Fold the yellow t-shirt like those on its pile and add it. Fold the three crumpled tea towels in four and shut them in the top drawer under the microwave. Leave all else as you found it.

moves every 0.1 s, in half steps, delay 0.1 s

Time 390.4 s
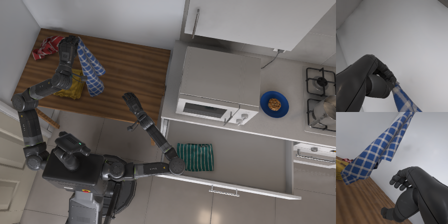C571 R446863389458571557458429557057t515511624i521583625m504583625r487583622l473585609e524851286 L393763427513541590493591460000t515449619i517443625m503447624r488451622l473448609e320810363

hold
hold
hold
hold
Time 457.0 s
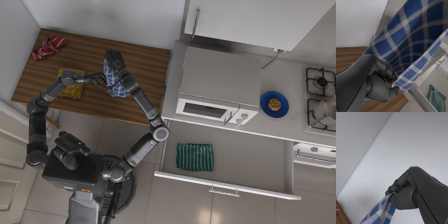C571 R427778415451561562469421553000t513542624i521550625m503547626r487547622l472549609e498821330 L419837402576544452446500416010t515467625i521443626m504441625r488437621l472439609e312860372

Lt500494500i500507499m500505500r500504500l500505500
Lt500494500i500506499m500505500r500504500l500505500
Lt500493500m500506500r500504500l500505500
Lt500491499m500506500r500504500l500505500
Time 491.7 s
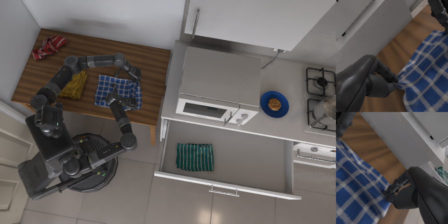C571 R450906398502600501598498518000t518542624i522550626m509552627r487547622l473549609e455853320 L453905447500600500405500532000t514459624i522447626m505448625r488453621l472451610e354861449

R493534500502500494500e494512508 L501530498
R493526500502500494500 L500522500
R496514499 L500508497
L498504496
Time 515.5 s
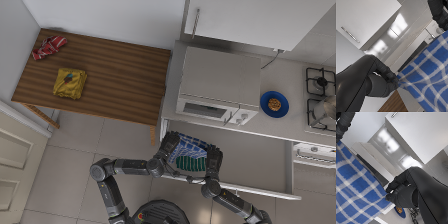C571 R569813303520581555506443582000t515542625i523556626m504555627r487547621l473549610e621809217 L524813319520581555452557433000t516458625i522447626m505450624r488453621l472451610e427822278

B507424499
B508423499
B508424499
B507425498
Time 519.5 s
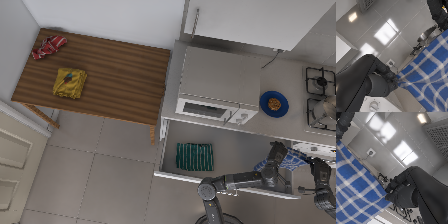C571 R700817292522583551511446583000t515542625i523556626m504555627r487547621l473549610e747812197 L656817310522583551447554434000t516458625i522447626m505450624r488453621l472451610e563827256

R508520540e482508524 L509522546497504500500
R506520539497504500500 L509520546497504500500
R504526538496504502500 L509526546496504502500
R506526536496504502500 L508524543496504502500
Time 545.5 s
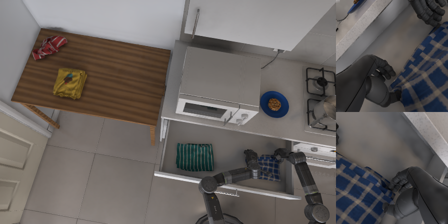C571 R701910310500593464501536593035t515521624i521572625m504572625r488572621l472574609e716852227 L655915310501600505468505405036t515478624i521428626m504428625r487428621l472426609e570862261

R499486494 L502498504
hold
hold
L501498498
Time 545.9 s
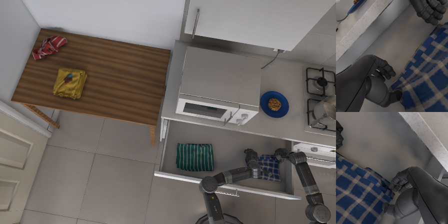C571 R701908309500593464501536593035t515521624i521572625m504572625r488572621l472574609e717851227 L655915311501600505468505405036t515478624i521428626m504428625r487428621l472426609e570862261

hold
R501496496 L500494500
R500482490 L500482497
R499466484 L498466496
R500452480 L496454495
R498448476 L495446494
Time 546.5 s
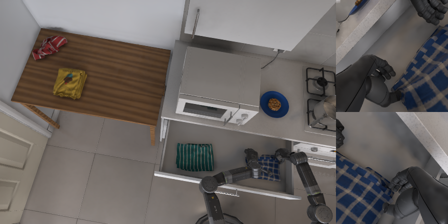C571 R701905308500593464501536593035t515521624i521572625m504572625r488572621l472574609e720849226 L655912311501600505468505405036t515478624i521428626m504428625r487428621l472426609e570861261

R497444473502500501500e531464485 L493442492499500502500
R497444473504500501500 L490440490496500502500
R500442470507500500500 L487436488493500502500e493464500
R501444468510500500500 L482434484492502501500e488462499
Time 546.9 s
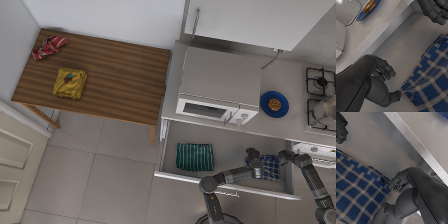C571 R700895304500594465501535594035t515521624i521572625m504572625r488572621l472574609e727842223 L653901310500600504468504405036t515478624i521428626m504428625r487428621l472426609e569856261

R505444469512500501500 L480434480490502503500
R508448469512500501500 L476436475490502503500
R510448470512500501500 L474436474490502503500
R511454468510500500500 L471440472493502502500
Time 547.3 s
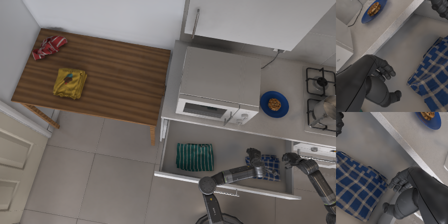C571 R701884298500596473501527596035t515521624i521572625m504572625r488572621l472574609e736836217 L649888306499600498467497406036t515478624i521428626m504428625r487428621l472426609e566849261

R511460471509500501500 L470446473493502502500
R512466474507500500500 L470452473493502502500
R511474478507500500500 L474458474493502502500
R510480480506500499500 L478466476493502502500
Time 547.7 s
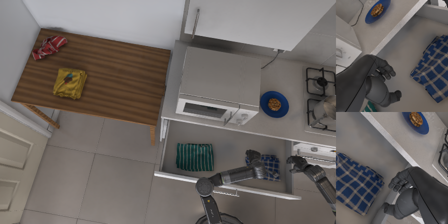C571 R703876293500598480501520598035t515521624i521572625m504572625r488572621l472574609e744832211 L643877301497600493466492406036t515478624i521428626m504428625r487428621l472426609e561844259

R507486488 L486478485
hold
hold
hold
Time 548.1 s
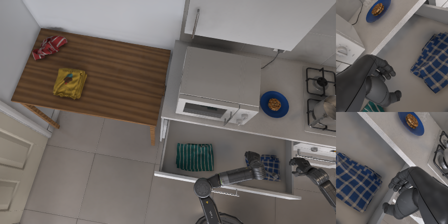C571 R705873290500598482501518598035t515521624i521572625m504572625r488572621l472574609e746831208 L640872297496599490465489407036t515478624i521428626m504428625r487428621l472426609e559842258

hold
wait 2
R498498499
hold
hold
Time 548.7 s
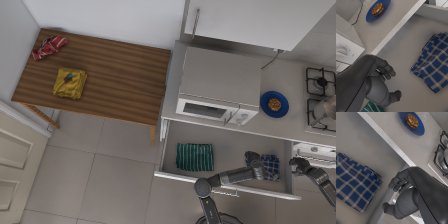C571 R704873291500598482501518598035t515521624i521572625m504572625r488572621l472574609e746831208 L640872298496599490465489407036t515478624i521428626m504428625r487428621l472426609e559842258

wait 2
B500504500
B499509501
B499515502
B498520502
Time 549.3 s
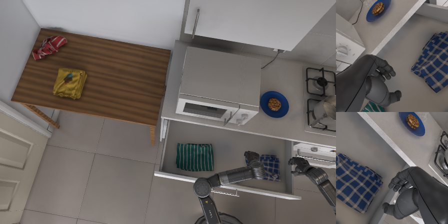C571 R703873291500598482501518598035t515521624i521572625m504572625r488572621l472574609e745831209 L638873298496599490465489407036t515478624i521428626m504428625r487428621l472426609e558842259

B498525502
B497530503
B497534504
B497539504
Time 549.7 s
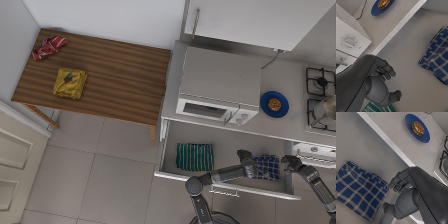C571 R690873294500598482500518598035t515521624i521572625m504572625r488572621l472574609e735831212 L626872300496599490466489407036t515478624i521428626m504428625r487428621l472426609e547842260

B496542504
B496547504
B495551505
B495555505
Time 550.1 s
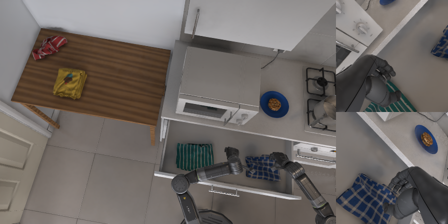C571 R671873299500598482499518598035t515521624i521572625m504572625r488572621l472574609e717831217 L606872304496599490467489406036t515478624i521428626m504428625r487428621l472426609e529842263

B495558506
B495561506
B494564507
B494567507
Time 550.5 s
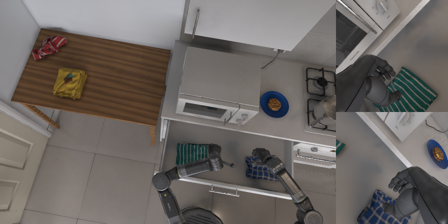C571 R644873304501598482497518598035t515521624i521572625m504572625r488572621l472574609e693831223 L580873309496599490469489406036t515478624i521428626m504428625r487428621l472426609e504842266

B494568507
B493571507
B493573507
B493574507
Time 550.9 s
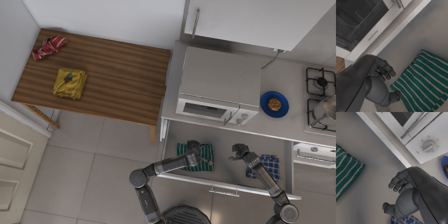C571 R613873311501598482495518598035t515521624i521572625m504572625r488572621l472574609e663831230 L548873314496599490470489405036t515478624i521428626m504428625r487428621l472426609e474842269

B493575507
B493574507
B493575508
B493576508
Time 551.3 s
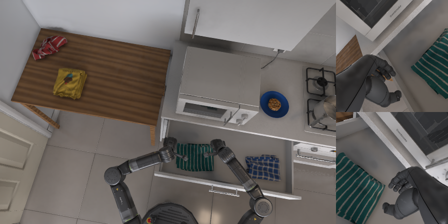C571 R579873316501598482493518598035t515521624i521572625m504572625r488572621l472574609e631831237 L514873318497599489472489405036t515478624i521428626m504428625r487428621l472426609e441842272

B494575508
B494575507
B493573507
B493571507
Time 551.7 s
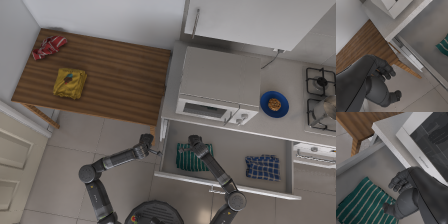C571 R545873322502598482491518598035t515521624i521572625m504572625r488572621l472574609e599831244 L480873322497599489475489404036t515478624i521428626m504428625r487428621l472426609e408842275

B494569507
R505498496502500501500 B494568507
Re498492499 B494565506
B494562506
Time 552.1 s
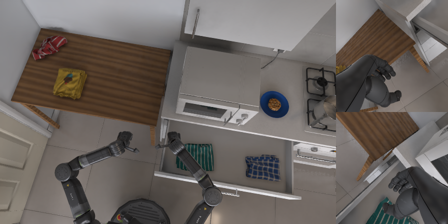C571 R513873326502598483489517598035t515521624i521572625m504572625r488572621l472574609e568831249 L448873325497599489476489403036t515478624i521428626m504428625r487428621l472426609e377842276

B495560506
B495555506
B495552505
B496548504
